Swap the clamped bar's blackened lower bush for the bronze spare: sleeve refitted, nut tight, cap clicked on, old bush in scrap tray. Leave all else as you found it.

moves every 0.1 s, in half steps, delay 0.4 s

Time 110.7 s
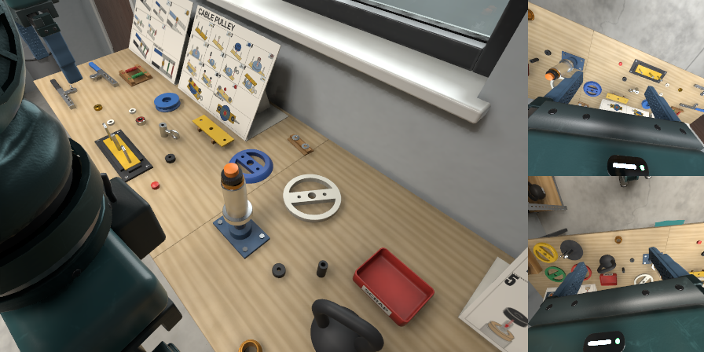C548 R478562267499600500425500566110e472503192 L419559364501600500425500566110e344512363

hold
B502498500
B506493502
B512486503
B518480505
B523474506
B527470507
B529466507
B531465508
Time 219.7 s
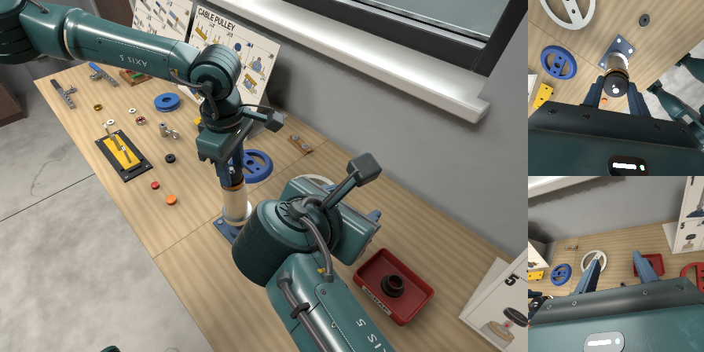C548 R535593317556558559572500431058e536557216 L485609350501600500459500409041e412540359

L497500503500616500500
L497500503500616500500
L497500503501614502500
L499500503500614500500
L499500503500616500500
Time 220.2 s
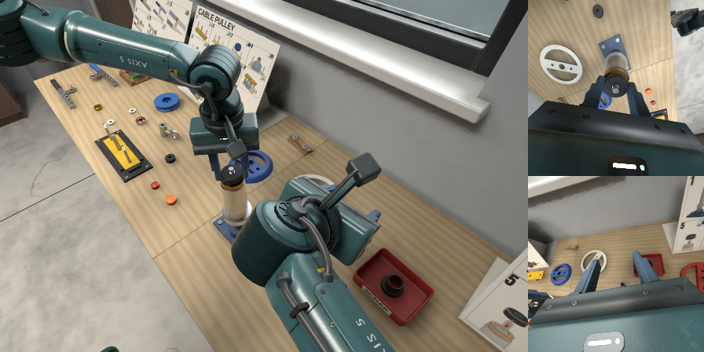C548 R535593317556558559572500431058e536557216 L485609349501600500400501501041e412541359

L499500503500610500510
L499500503500574500500
L500500500500534500500
hold
hold
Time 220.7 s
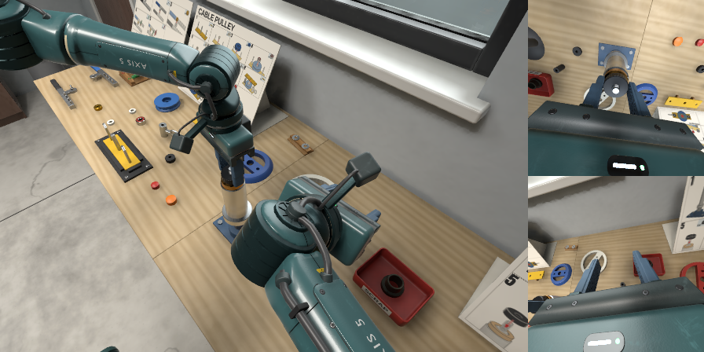C548 R535593317556558559572500431058e536557216 L485609350500600500450500586042e411543359

hold
L500500500501454502500
L500500500501408502500e504492499
L500500500500386500500
L500500500500384500500
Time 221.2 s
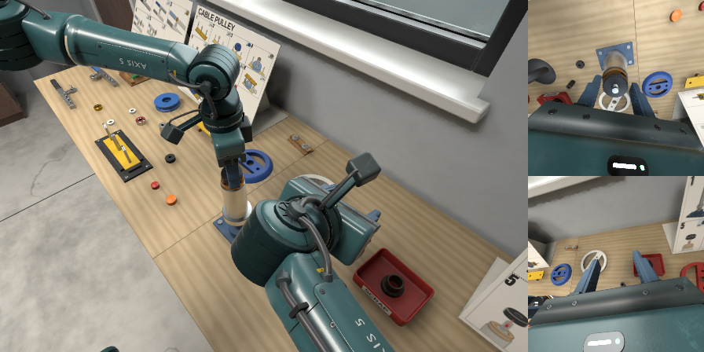C548 R535593317556558559572500431058e536557216 L485609350501600500472500596051e411543360

L500502500500384500500
L502500499500384500500
Re501500502 L499500498502384499500e500490500
L500500500502384499500
L500498500500384500500
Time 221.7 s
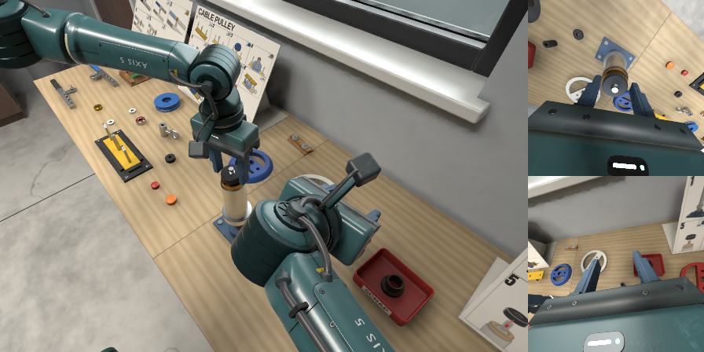C548 R535593317556558559572500431058e536556216 L485609350500600500410500543051e411542359

L500500500500384500500
L500500500500386500500
L500500500500386500500
L500500500500384500500
L500500500502384499500e504490499
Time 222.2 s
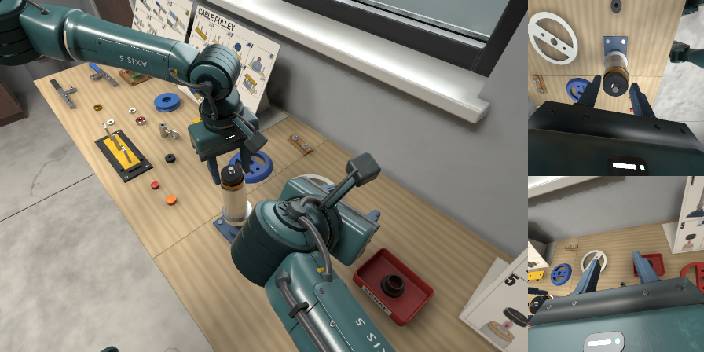C548 R535593317556558559572500431058e536556216 L485609350500600500417500444051e412541359

L500500500502384499500
L500500500500384500500
L500500500500384500500
L501498502500384500500e505484496
L500500500500384500500
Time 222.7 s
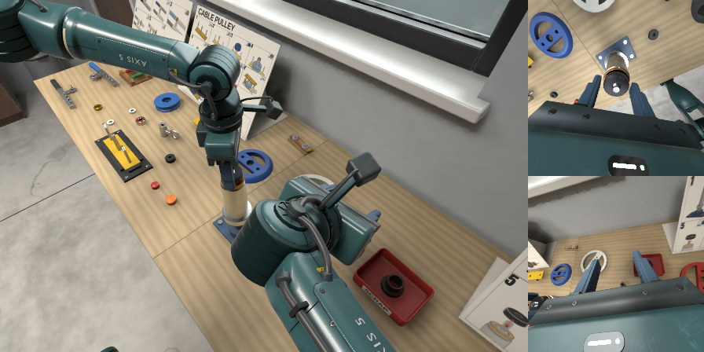C548 R535592317556558559572500431058e536556216 L485609350500600500506500400051e412540359

L500500500501384502500
L500500500501384502500
L500500500500384500500
L500500500500384500500
L500500500500384500500
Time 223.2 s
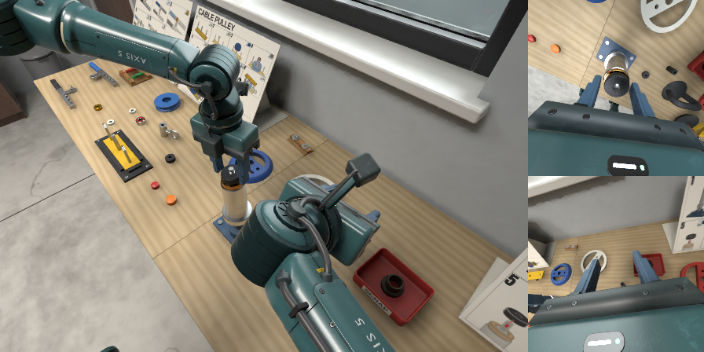C548 R535593317556558559572500431058e536556216 L485609350500600500585500447051e412537358

L500500500502384499500
L499500498502392499480
L500500500500428500500
L500500500498466501500
hold
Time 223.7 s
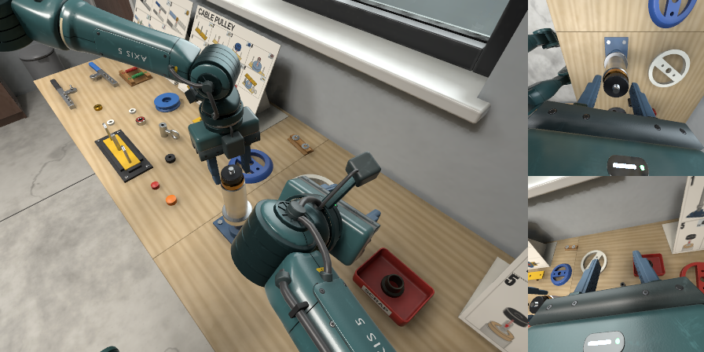C548 R535593317556558559572500431058e536556216 L485609350500600500583500555051e413535358

hold
hold
hold
hold
L500500500500546500500
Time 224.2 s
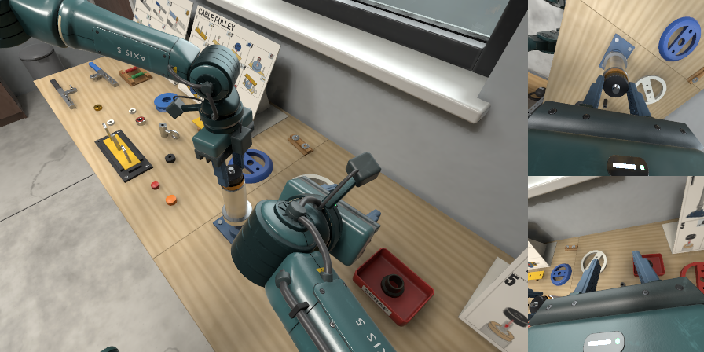C548 R535593317556558559572500431058e536556216 L485609350501600500551500586041e413533357

L500500500498592501500
L500500500498614501500
L499500498498616501500
L497500499499616503500
L497500499501616502500
L497500499499616503500
L497500499499616503500
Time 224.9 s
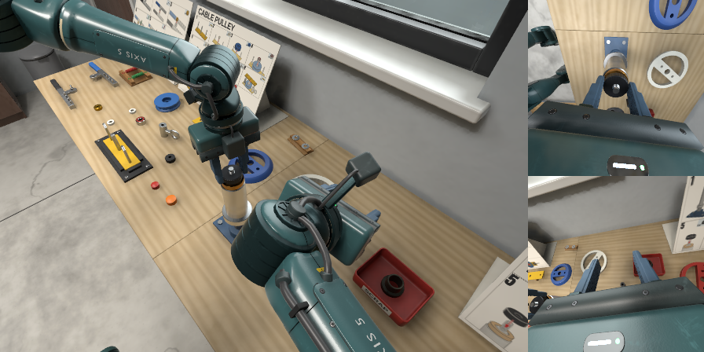C548 R535593317556558559572500431058e536556216 L485609350501600500592499539041e413535358

L497500499501616502500
L497500499501616502500
L497500499501616502500e502502499
L496500500500616500500
L496500500500616500500
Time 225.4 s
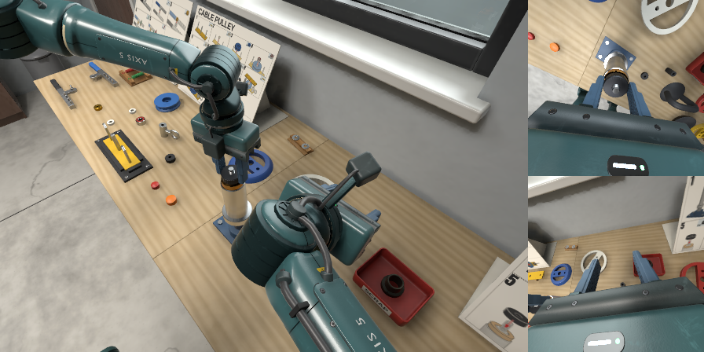C548 R535593317556558559572500431058e536556216 L485609350501600500580500440041e412538358

L496500500501616502500
L496500500501616502500
L496500500501616502500
L496500501501616502500
L496500501501616502500
